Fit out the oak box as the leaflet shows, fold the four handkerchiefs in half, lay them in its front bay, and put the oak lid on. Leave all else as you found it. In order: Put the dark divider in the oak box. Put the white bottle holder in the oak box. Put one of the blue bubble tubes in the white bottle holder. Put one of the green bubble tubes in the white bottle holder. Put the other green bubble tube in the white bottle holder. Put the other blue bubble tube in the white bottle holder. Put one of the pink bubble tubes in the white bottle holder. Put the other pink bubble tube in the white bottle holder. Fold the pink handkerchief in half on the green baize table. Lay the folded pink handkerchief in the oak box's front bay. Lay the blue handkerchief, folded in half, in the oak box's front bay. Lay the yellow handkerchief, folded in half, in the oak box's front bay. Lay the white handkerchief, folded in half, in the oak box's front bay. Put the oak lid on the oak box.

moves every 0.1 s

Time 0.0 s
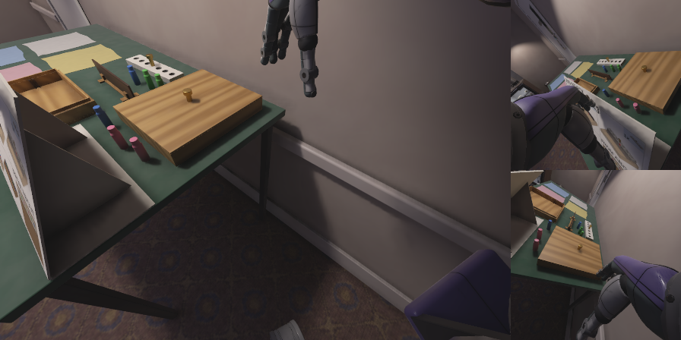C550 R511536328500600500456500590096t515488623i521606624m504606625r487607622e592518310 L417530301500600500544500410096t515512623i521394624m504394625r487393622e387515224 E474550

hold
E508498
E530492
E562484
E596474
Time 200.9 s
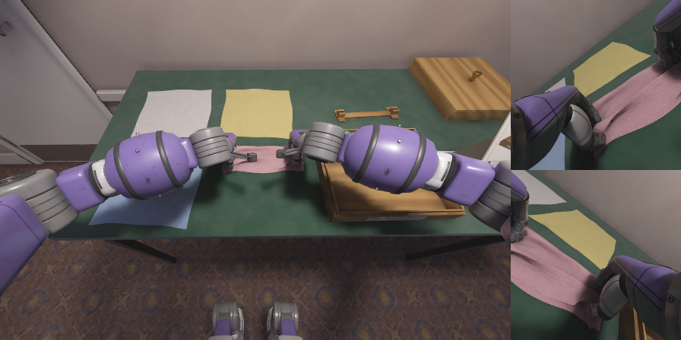C558 R530629341500600500498500600022t515527624i521564625m504565625r488565621e595568279 L481629338500600500502500400019t515471624i521437626m504436625r487436622e413575280 E500558

Ri500495500m500496500r500495500 Lt500496500i500507499m500505500r500505500
Rt500505500i500494500m500496500r500495500 Lt500496500i500508499m500505500r500505500
Rt500505500i500494500m500495500r500495500 Lt500495500i500507500m500506500r500505500
Rt500506500i500494500m500495500r500495500 Lt500494500i500506500m500505500r500505500
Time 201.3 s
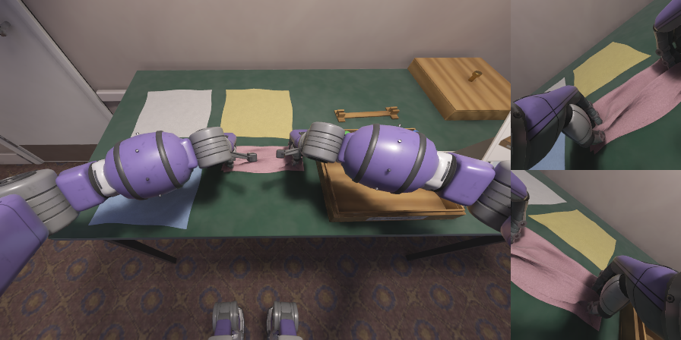C558 R529629341500600500498500600014t515530625i521558626m504560625r488559621e595568279 L481629338500600500502500400010t515468625i521443626m504442626r487442622e413575280 E500558

R501502500t500506500i500494500m500495500r500495500 Lt500494500i500508499m500506500r500505500
Rt501507499i500494499m500495500r500495500 Lt500493500i500509498m500506500r500505500
Rt501508499i500493499m500495500r500495500 Lt500492499m500506499r500506500
Rt500508499i500494499m500495500r500495500 Lt500497499m500507499r500506500
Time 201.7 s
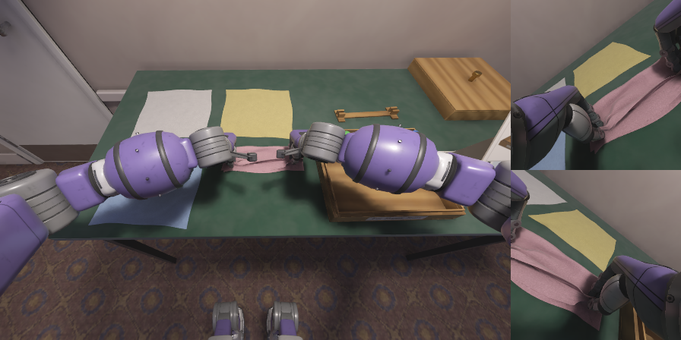C558 R530629341500600500498500600003t515534625i521552626m504554625r488553622e595568279 L481628338500600500502500400003t515466626i521449626m504446627r487448622e413575280 E500558

Rt500502500m500495500r500495500 Lt500486496i499507498m500505498
Rt500502499m500494499r500496500 Lt502476491i498513494m501507496
Rt501511497i499495498m500497498 Lt503466486i498518492m501508495
Rt502523493i498490496m500495497 Lt504466485i498517492
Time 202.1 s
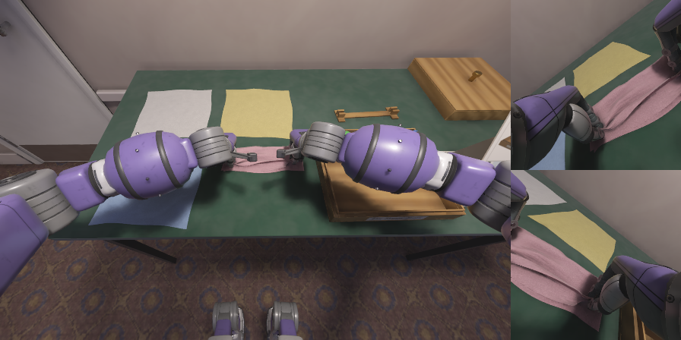C558 R530628341500600500498500600001t515534625i521549625m504550626r487548622e595568279 L481628338500600500502500400000t515465625i520452625m504451625r487453622e413575280 E500558

Rt504532487i498485493m501493495 Lt504466485
Rt504532486i498483492m501492495
Ri499482492 Lm501507496
hold
hold
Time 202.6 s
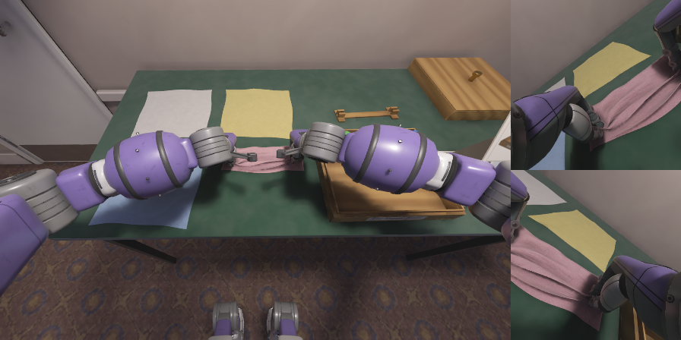C558 R530628341500600500498500600000t514538625i521550625m504551625r487547622e595568279 L481629338500600500502500400000t515463625i522451625m504450625r487453622e413575280 E500558

R501496501 L500496501
R501489501m500492496 L500489503
R500484502 L500484504
R500482502 L500482504
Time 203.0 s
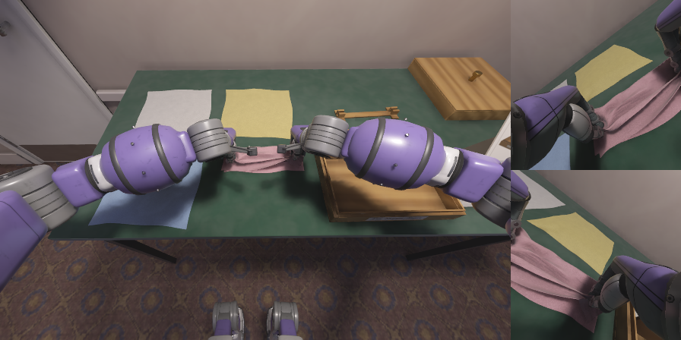C558 R530624342500600500498500600000t514538625i521550625m504550625r487547622e596566279 L481624339500600500502500400000t515463625i522451625m504450625r487453622e413574280 E500558

R500482501 L500482503e499490507
R500482501 L500482504
R500481502 L499482504
R500483502 L500482504
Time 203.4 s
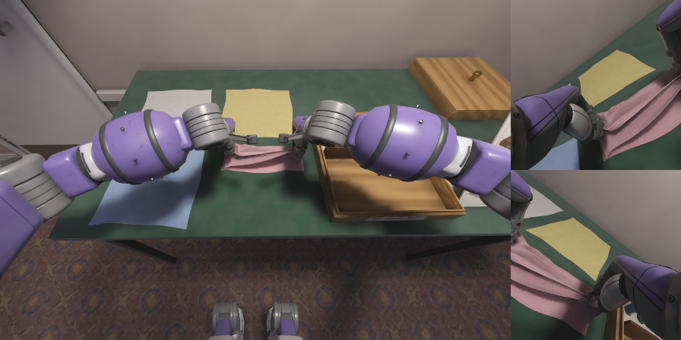C558 R530616342500600500498500600000t514538625i521550625m504550625r487547622e597563281 L481616341500600500502500400000t515463625i522451625m504450625r487453622e413570283 E500558

R500485501 L500484503
R500488501 L500488502
R500493501 L500493501
hold
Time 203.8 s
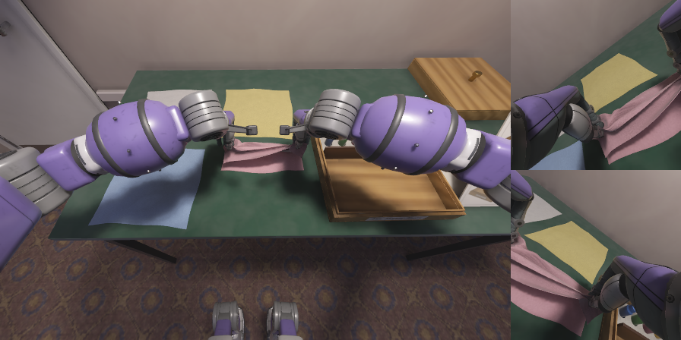C558 R530612343500600500498500600000t514538625i521550625m504550625r487547622e597561282 L481612341500600500502500400000t515463625i522451625m504450625r487453622e413568284 E500558

hold
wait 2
R500494500 L500494500
R500487500 L500487500
R500479500 L500479500
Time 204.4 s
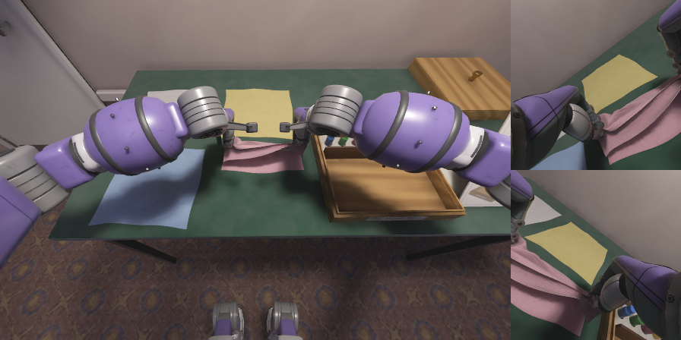C558 R529609343500600500498500600000t514538625i521550625m504550625r487547622e597560282 L481609341500600500502500400000t515463625i522451625m504450625r487453622e413568285 E500558

R500474499 L500475500
R500471500 L500471501e499486508
R500471500 L500470500e500485509
R500469500 L499469500e500485508
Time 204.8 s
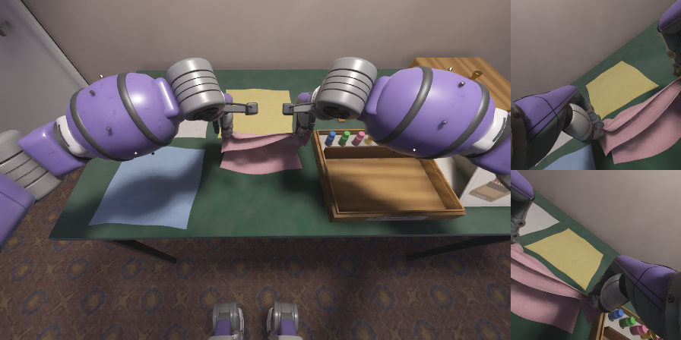C558 R530598342500600500498500600000t514538625i521550625m504550625r487547622e598555284 L481598341500600500502500400000t515463625i522451625m504450625r487453622e412562288 E500558

R499468500 L500469500
R500469500 L500468500
R500469500 L500469500
R500469500 L500469500
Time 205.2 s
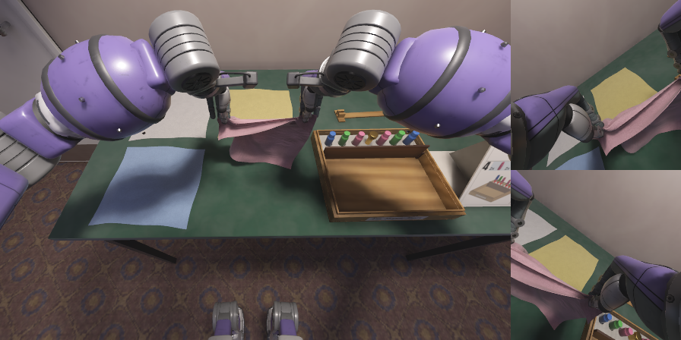C558 R530585342500600500498500600000t514538625i521550625m504550625r487547622e598549286 L481584341500600500502500400000t515463625i522451625m504450625r487453622e413557291 E500558

R499469500 L500470500
R500472500 L500472500
R500476500 L500476500
R500482500 L500481500
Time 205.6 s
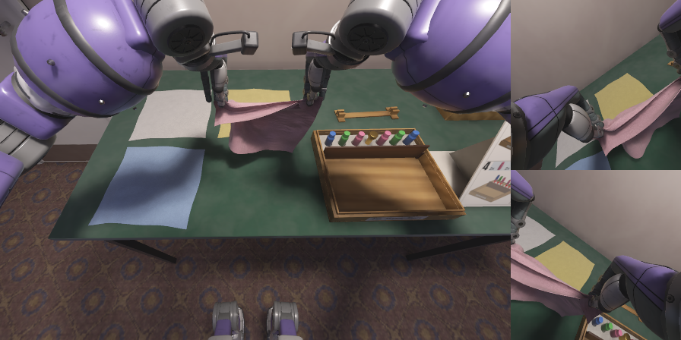C558 R529573342500600500498500600000t514538625i521550625m504550625r487547622e597544288 L481573341500600500502500400000t515463625i522451625m504450625r487453622e415552294 E500558

R500488500 L500488500
hold
R500498500 L500499500
R500500500
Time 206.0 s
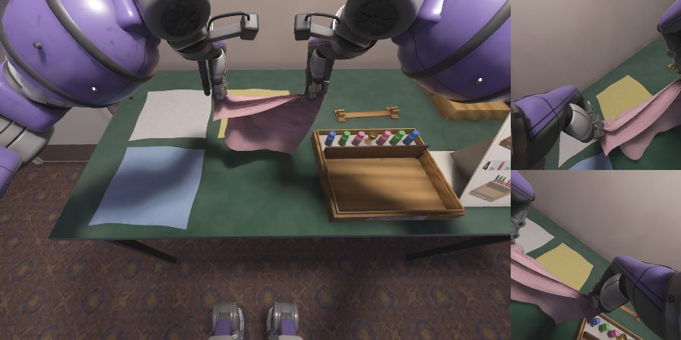C558 R529569342500600500498500600000t514538625i521550625m504550625r487547622e597542289 L481569341500600500502500400000t515463625i522451625m504450625r487453622e415550295 E500558

hold
hold
hold
hold
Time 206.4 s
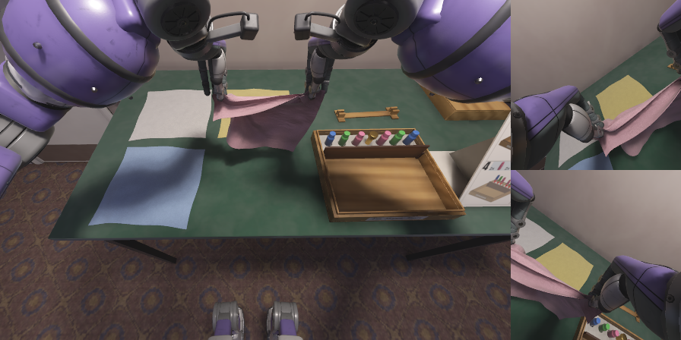C558 R529569342500600500498500600000t514538625i521550625m504550625r487547622e597542289 L481569341500600500502500400000t515463625i522451625m504450625r487453622e415550295 E500558

hold
hold
hold
hold
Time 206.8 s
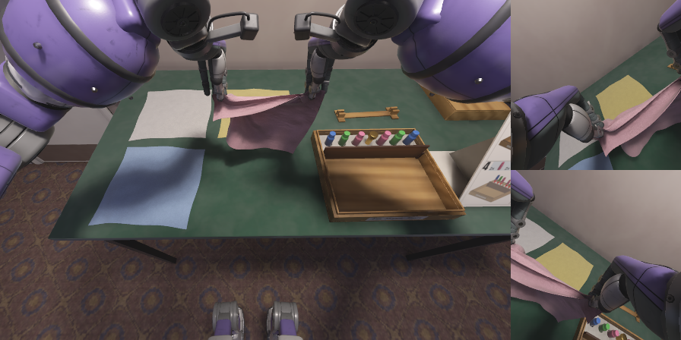C558 R529569342500600500498500600000t514538625i521550625m504550625r487547622e597542289 L481569341500600500502500400000t515463625i522451625m504450625r487453622e415550295 E500558

hold
R499501507500501500500 L499500507e499496501
R497501515 L498501515
R496501522 L496502523
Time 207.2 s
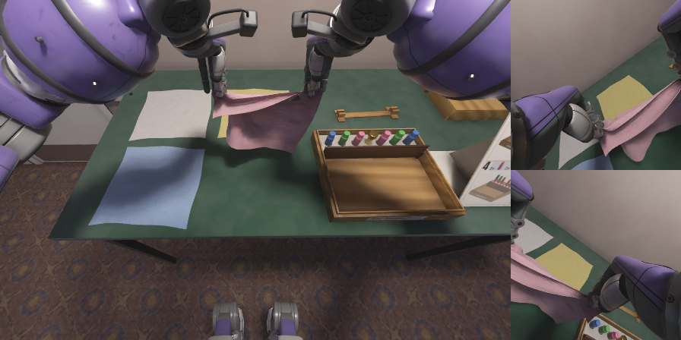C558 R529570345500600500499500600000t514538625i521550625m504550625r487547622e595542290 L481570344500600500502500400000t515463625i522451625m504450625r487453622e415549295 E500558

R496502527 L495502527
R495505528 L495502529
R496508526501501500500 L496505528501501500500
R497517517 L497514521
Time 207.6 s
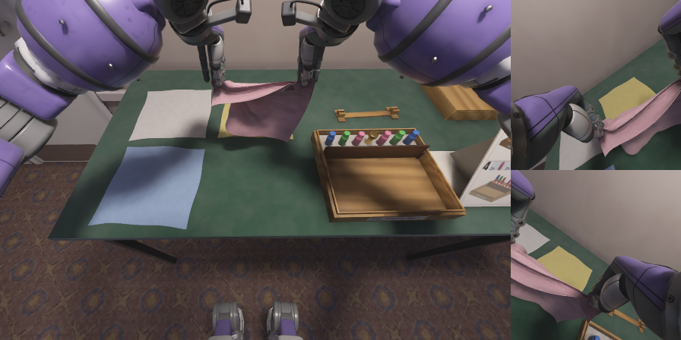C558 R527571355500600500499500600000t514538625i521550625m504550625r487547622e590542294 L479570354500600500502500400000t515463625i522451625m504450625r487453622e417549296 E500558

R498526507 L498524510
R500529496 L499528500
R501527488 L500528492e493512492
R501524483 L500525485
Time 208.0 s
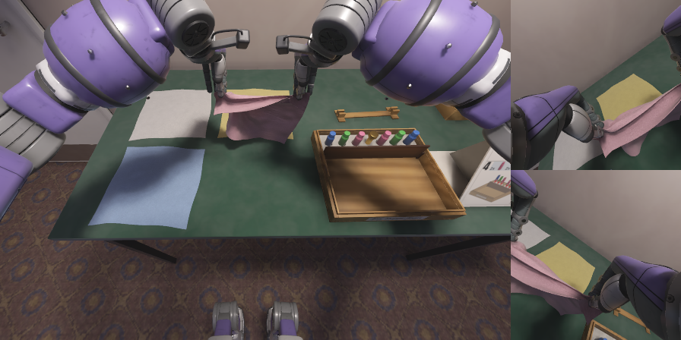C558 R527583356501600500500500600000t514538625i521550625m504550625r487547622e591548292 L478582357500600500501500400000t515463625i522451625m504450625r487453622e416554294 E500558

R500521480 L500522480
R500521478 L500522478
R500522478 L500522478
R500522479 L500522478499500500500
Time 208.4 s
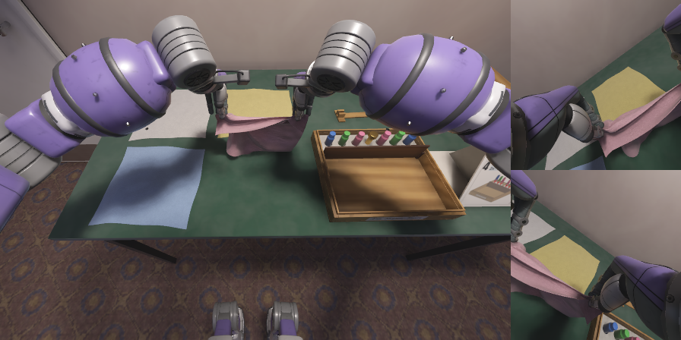C558 R527592347500600501500499600000t514538625i521550625m504550625r487547622e594552288 L478591348500600501501501400000t515463625i522451625m504450625r487453622e412559290 E500558

R500521479499500500500 L500521479
R500521478 L500521478
R500520477 L500520477
R500518476 L500519476
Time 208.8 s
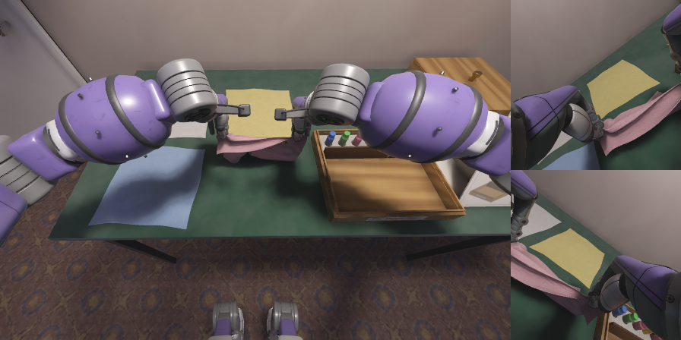C558 R527601338500600500500500600000t514538625i521550625m504550625r487547622e597557284 L479600339500600500501500400000t515463625i522451625m504450625r487453622e410564285 E500558

R501516476 L500517475e493507490
R500516475 L501516474
R500516473 L500516474
R500516473 L500516473
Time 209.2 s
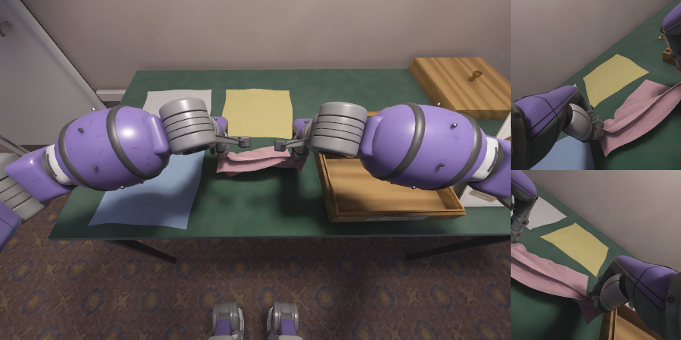C558 R527607327500600500500500600000t514538625i521550625m504550625r487547622e599561280 L479607328500600500501500400000t515463625i522451625m504450625r487453622e407568280 E500558

R500516474 L500516473
R500516475 L500516474
R500515474 L500516474
R500514473 L500514473e496507490
